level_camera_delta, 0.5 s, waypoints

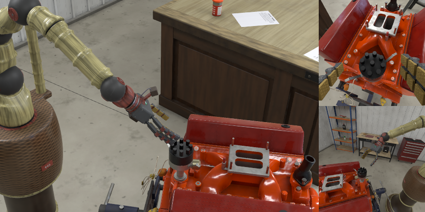R 45 1063 1305, 69 71 15, 21 0 -98, 116. Camera 1482, 0 59 80, 100 -1 0

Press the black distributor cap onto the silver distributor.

R498500501500500500500
